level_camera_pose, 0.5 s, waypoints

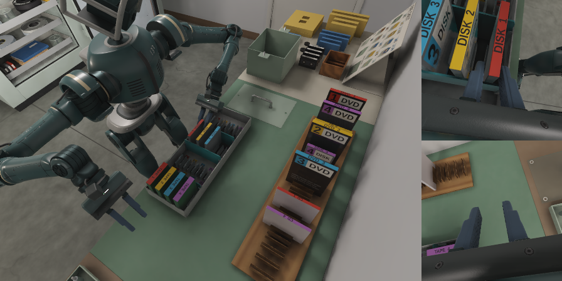R -229 599 218, 58 71 -41, -57 0 -82, 31. L -92 805 703, -38 70 -60, -84 0 54, 22. Base. Camera 892, -6 79 61, 100 7 0
R443650304558571459443500418031 L477701426462570440416500554022 B500500500

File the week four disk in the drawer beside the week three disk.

L489683429469570436410500544022
